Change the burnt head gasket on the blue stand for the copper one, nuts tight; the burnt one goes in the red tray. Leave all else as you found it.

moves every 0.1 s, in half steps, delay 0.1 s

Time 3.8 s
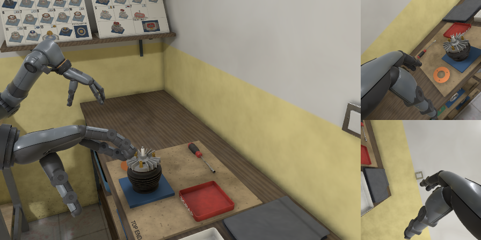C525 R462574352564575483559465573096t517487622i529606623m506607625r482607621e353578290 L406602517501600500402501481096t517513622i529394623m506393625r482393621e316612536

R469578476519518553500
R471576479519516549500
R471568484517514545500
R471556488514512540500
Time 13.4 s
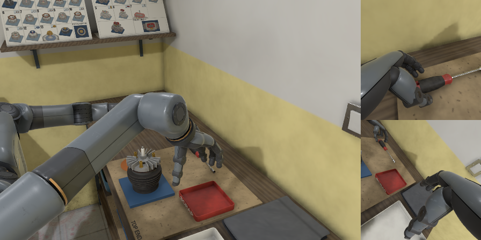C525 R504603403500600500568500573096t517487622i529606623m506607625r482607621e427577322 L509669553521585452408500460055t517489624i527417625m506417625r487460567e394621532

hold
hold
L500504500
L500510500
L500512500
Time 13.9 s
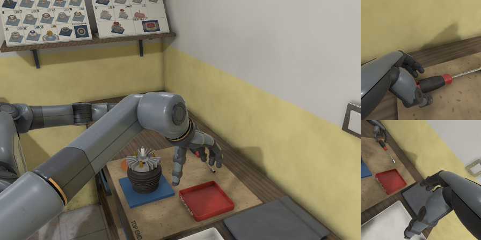C525 R504603403500600500568500573096t517487622i529606623m506607625r482607621e427577322 L509670553521585452408500460055t517489624i527417625m506417625r487460567e393622532

L500512500
L500510500
L498510501
L498510501
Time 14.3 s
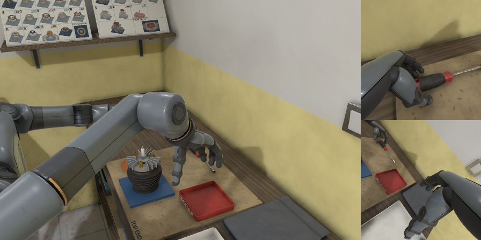C525 R504603403500600500568500573096t517487622i529606623m506607625r482607621e427577322 L509672553521585452408500460055t517489624i527417625m506417625r487460567e394622531

L500500500
hold
hold
hold
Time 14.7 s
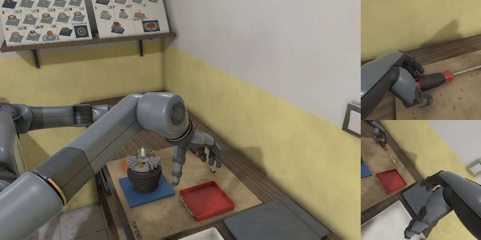C525 R504602403500600500568500573096t517487622i529606623m506607625r482607621e427577322 L509673553521585452408500460055t517489624i527417625m506417624r487460567e394623530

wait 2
Lt500498500i500502500m500502500
Lt500494500i500505500m500505500
L500498500
Li500505500m500505500
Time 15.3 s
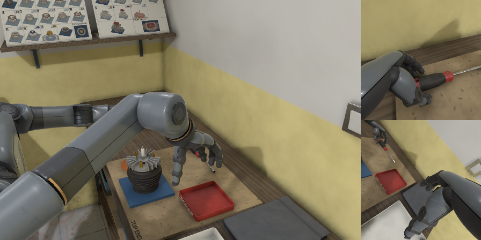C525 R504603403500600500568500573096t517487622i529606623m506607625r482607621e427577322 L509672553521585452408500460049t517486624i527421625m506420625r487460567e394623530

Lt500496500i500505500m500505500
Lt500496500i500505500m500505500
Lt500496500i499505500m500505500
Lt500496500i499505500m500505500
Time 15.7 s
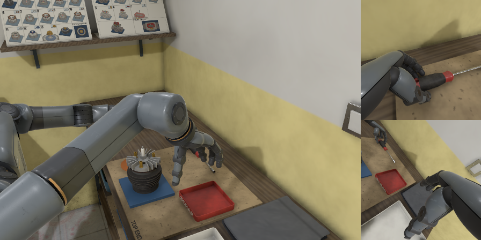C525 R504602403500600500568500573096t517487622i529606623m506607625r482607621e427577322 L509672553521585452408500460038t517481624i526427625m506426625r487460567e394622530

Lt500496500i499506500m500505500
Lt500496500i499506500m500505500
Lt500495500i500503500m500505500
Lt500500499i500500499m500505500
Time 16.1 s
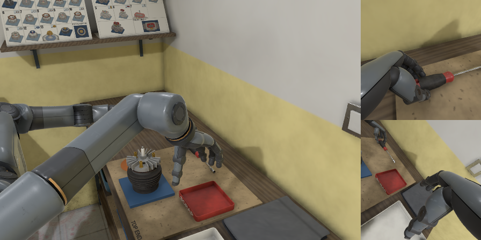C525 R504602403500600500568500573096t517487622i529606623m506607625r482607621e427577322 L509672553521585452408500460029t517478624i525432625m506432625r487460567e394622530

Lm500505500
Lt500501500m500505500
Lt500492499i500503500m500502499
L499500498t502475494i499511498m500508496r500500497
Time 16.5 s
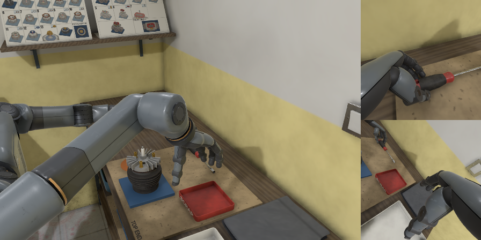C525 R504603403500600500568500573096t517487622i529606623m506607625r482607621e427577322 L509672553521585452408500460028t517479624i525432624m506437625r487460567e394622530

Lt504462486i499517495m500515492
Lt505460483i498520493m500518490r500500497
Lt505461483i498521492m500520490r500500497
Lr500500497
Lr500500497
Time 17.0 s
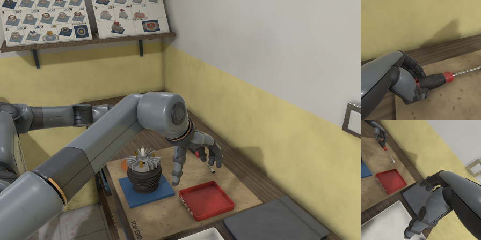C525 R504602403500600500568500573096t517487622i529606623m506607625r482607621e427577322 L509672552521585452408500460023t517474623i525433624m506437624r487460563e394623531

Li498521493r500500497
hold
R500492500e500492500 L501492502t505461483r500499497e502492499
R500476500e500476500 L501478502e502478499
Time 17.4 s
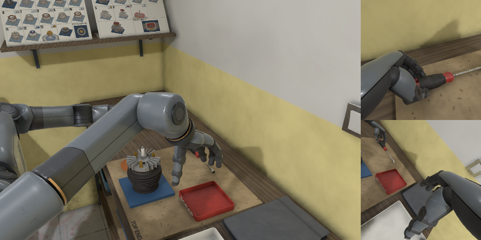C525 R504602403500600500568500573096t517487622i529606623m506607625r482607621e427577322 L509672552521585452408500460023t517474623i525433624m506437625r487460559e394623531

R500460500e500464500 L502460499e500462500
R497450499e503460501 L499450498r500499499e497456504
R497452499e503460501 L499448498e496458505
R500456500e503460501 L498452501e497460504
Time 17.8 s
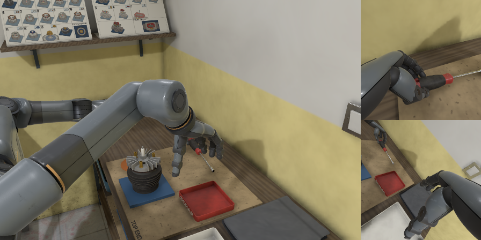C525 R504595403500600500568500573096t517487622i529606623m506607625r482607621e428570322 L509665552521585452408500460023t516474623i525433625m506437624r487458557e394616531

R500460500e500460500 L500460500497500499500e500460500
R500462500e500460500 L500462500e500462500
R500462500e500460500 L499462498e500462500
R499460498e500460500 L500460500e500460500
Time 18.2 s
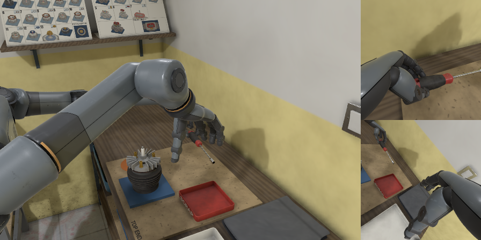C525 R504586403500600500568500573096t517487622i529606623m506607625r482607621e428562322 L509656553521585452408500460023t516474623i525433625m506437624r487458557e394607531

R497462499e500460500 L500460500e500462500
R498472501e497460499 L500470500e501466497
R500486500e497472499 L498486501e503478496
Re497488499
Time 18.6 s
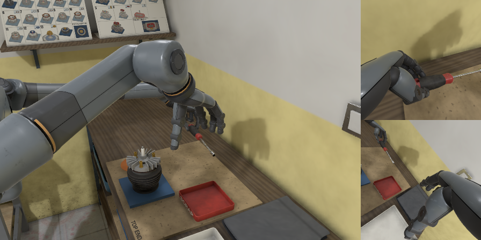C525 R504578403500600500568500573096t517487622i529606623m506607625r482607621e428553322 L509648552521585452409500460023t516474623i525433625m506437624r487458557e394599531

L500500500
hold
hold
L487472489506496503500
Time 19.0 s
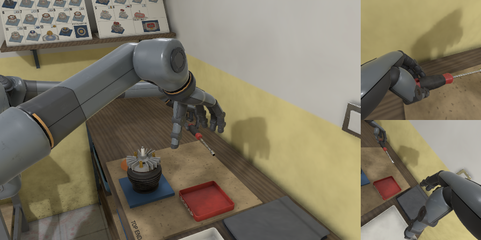C525 R504578403500600500569500573096t517487622i529606623m506607625r482607621e427552322 L509648553521585452408500460023t516474623i525433625m506437624r487458557e395598530

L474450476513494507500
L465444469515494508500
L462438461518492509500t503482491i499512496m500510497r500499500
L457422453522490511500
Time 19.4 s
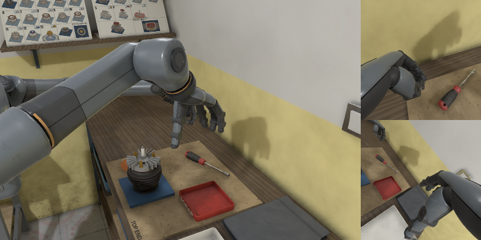C525 R504578403500600500568500573096t517487622i529606623m506607625r482607621e427552322 L504640549519589460410500456000t518452616i524444621m506450618r487458557e384596539

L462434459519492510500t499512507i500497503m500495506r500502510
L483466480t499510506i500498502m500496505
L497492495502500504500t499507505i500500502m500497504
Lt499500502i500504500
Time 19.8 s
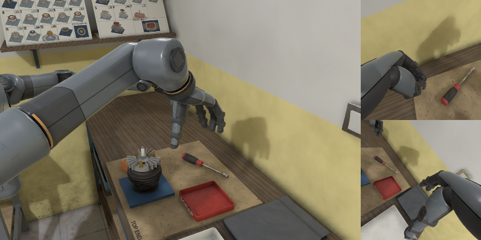C525 R504578403500600500568500573096t517487622i529606623m506607625r482607621e427552322 L497627542516595473413501451000t518458621i524442624m506449623r487460564e377591544

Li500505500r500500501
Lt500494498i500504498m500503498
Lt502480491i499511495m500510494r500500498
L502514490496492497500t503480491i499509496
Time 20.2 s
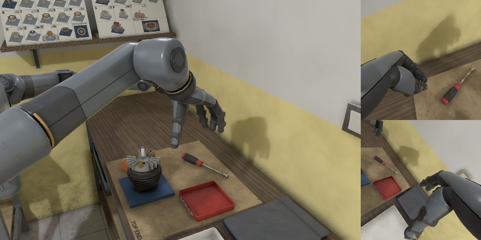C525 R504578403500600500568500573096t517487622i529606623m506607625r482607621e427552322 L497628542515595472413500451000t517459623i524446624m506449624r487460567e377591544

L511554469486472487500t501498498i500496500m500494500
L516586453478456480500t500522502i502482502m500479502r500500501
L517592450475452479500t500532502i503471501m500467502r500500502
L514584459479460482500t499530501m500474501
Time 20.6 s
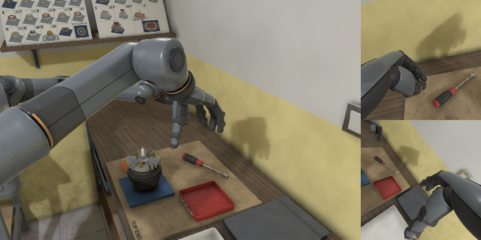C525 R504578403500600500568500573096t517487622i529606623m506607625r482607621e427552322 L500637536528590468423501436001t517460622i525441624m506443624r487460565e376599543

L508576473487478489500i501488499
L503568485
L502564495t500502500
L500552500e503516489
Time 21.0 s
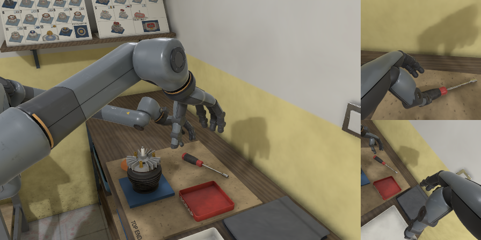C525 R504578403500600500568500573096t517487622i529606623m506607625r482607621e427552322 L502654530542584465436500423054t516489623i527418625m506417625r487460567e376613537

L498528501
hold
hold
hold
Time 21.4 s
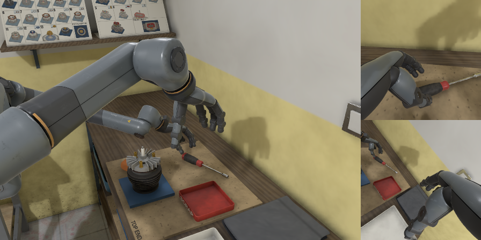C525 R504578403500600500568500573096t517487622i529606623m506607625r482607621e427552322 L502661530542584465436500423055t516489623i527418625m506417625r487460567e376615535

L500518500503500501500
L503536501504498503500
L503542501
L500532500
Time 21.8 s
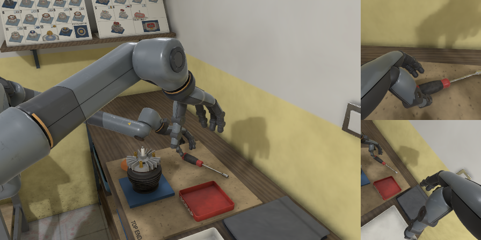C525 R504578403500600500568500573096t517487622i529606623m506607625r482607621e427552322 L502665530541585467437500423055t516489623i527418625m506417625r487460567e377616534

L497520499
hold
hold
hold
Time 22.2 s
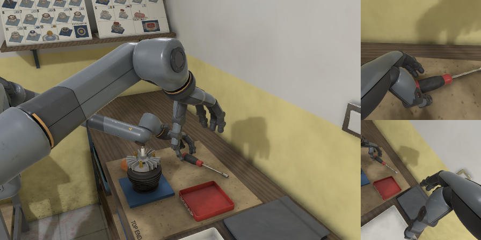C525 R504578403500600500568500573096t517487622i529606623m506607625r482607621e427552322 L502669530541585467437500423055t516489623i527418625m506417625r487460567e377618532

L500500500
L501504502
L500508500
L500512500
L498512501
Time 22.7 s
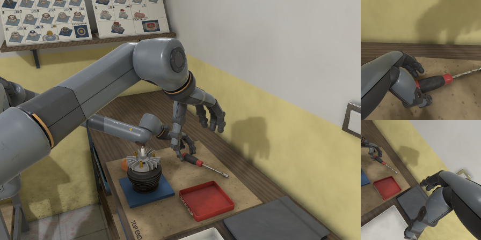C525 R504578403500600500568500573096t517487622i529606623m506607625r482607621e427552322 L503670530541585467437500423055t516489623i527418625m506417625r487460567e377619532

L498510501
L500510500
L500512500
L500500500
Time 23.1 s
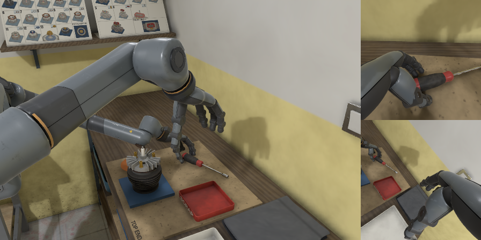C525 R504578403500600500568500573096t517487622i529606623m506607625r482607621e427552322 L503673530541585467437500422055t516489623i527418625m506418624r487460567e377620531

hold
hold
hold
hold
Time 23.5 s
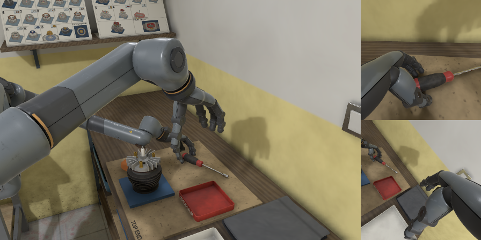C525 R504578403500600500568500573096t517487622i529606623m506607625r482607621e427552322 L503673530541585467437501422055t516489623i527418625m506418624r487460567e377620531

hold
Lt500497500i500502500m500502500
L502498499t500494500i500505500m500505500
hold
Lt500495500i500505500m500505500
Lt500496500i500505500m500505500
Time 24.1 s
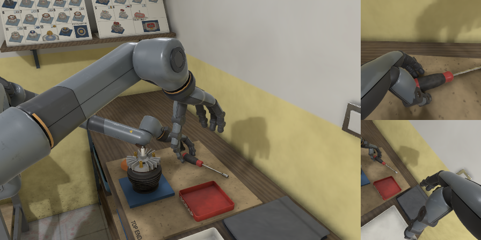C525 R504578403500600500568500573096t517487622i529606623m506607625r482607621e427552322 L503672530541585467437500422047t516485623i526422625m506421625r487460567e377620531

Lt500496500i500505500m500505500
Lt500496500i500505500m500505500
Lt500496500i500504500m500505500
Lt500496500i500504500m500505500
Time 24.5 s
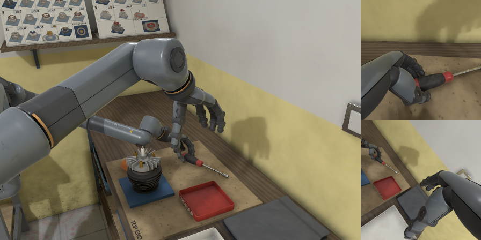C525 R504578403500600500568500573096t517487622i529606623m506607625r482607621e427552322 L503672530541585467437500423036t516480623i526428625m506427625r487460567e377620531

Lt500496500i500505500m500505500
Lt500496500m500505500
Lt500496500i500505500m500505500
Lt500501500i500499500m500505500
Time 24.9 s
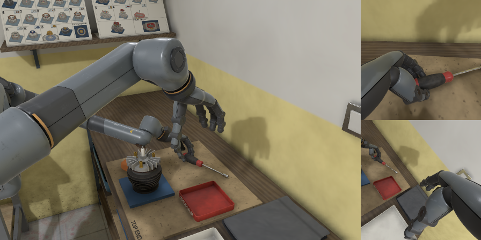C525 R504578403500600500568500573096t517487622i529606623m506607625r482607621e427552322 L503672530541585467437500423027t516476624i525433625m506434625r487460567e377620531

Li500499500m500505500
Lm500505500
Lt502483496i499509498m500506497r500500499
Lt503467489i499516495m500511494r500500497
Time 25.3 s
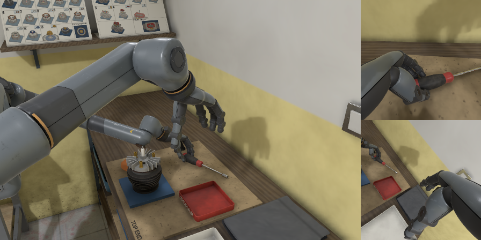C525 R504578403500600500568500573096t517487622i529606623m506607625r482607621e427552322 L503672530541585467437500422026t516478624i525432625m506439625r487460567e377620531

Lt505458482i498520493m500517490
Li498520493r500500497
Lt505461483i498521492m500519490r500500497
Lr500500497
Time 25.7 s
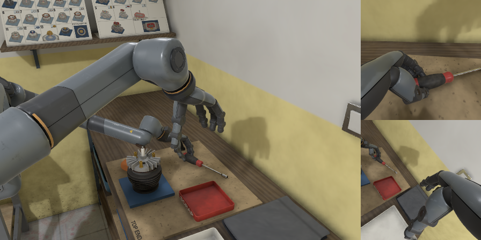C525 R504578403500600500568500573096t517487622i529606623m506607625r482607621e427552322 L503672530541585467437500422020t516473623i525434625m506438625r487460563e377620531

Lr500500497
L500496500
L500472500m500520489r500499497
L500444500
